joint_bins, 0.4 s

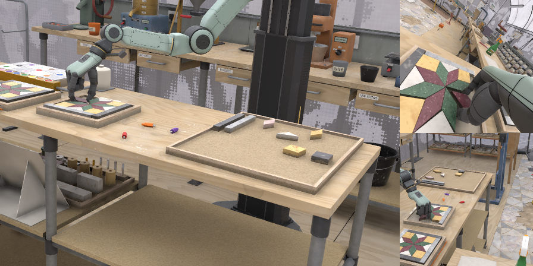R joints 25 33 66 13 -63 -22, 748 -252 38, 3 -1 -100, 99 -10 3, 25, tips 20 25 149, 20 86 150, 8 53 79, -13 50 70. Torso joints 714. Base. Camera 1836 1290 535, -71 -63 -31, -68 73 8

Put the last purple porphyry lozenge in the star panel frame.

130 128 127 129 129 128 55 128 128 128 128 128 128 127 128 132 128 127 132 128 128 128 128
